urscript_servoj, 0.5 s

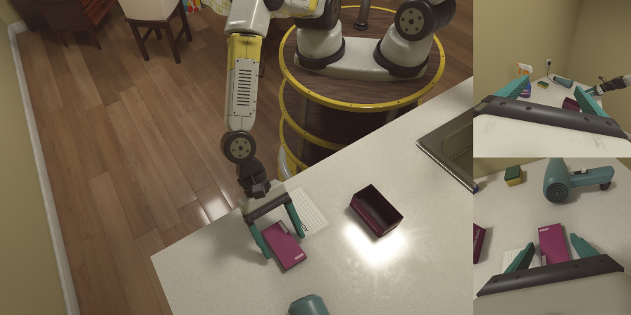R joints 14 46 8 86 48 29 83, 797 -121 22, 49 49 -72, 71 -71 0, 86. L joints 51 -2 -5 144 100 74 26, 483 317 269, 95 -30 -7, -31 -95 -4, 110. Camera 1065 -72 785, -52 -24 -82, -27 96 -11
servoj([0.2430, 0.8051, 0.1405, 1.5044, 0.8418, 0.5049, 1.4561]) # right
rq_move(56) # right
servoj([0.8860, -0.0318, -0.0821, 2.5199, 1.7453, 1.2900, 0.4486]) # left
rq_move(0) # left

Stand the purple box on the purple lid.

servoj([0.2101, 0.7028, 0.0858, 1.5142, 0.8020, 0.5866, 1.5445]) # right
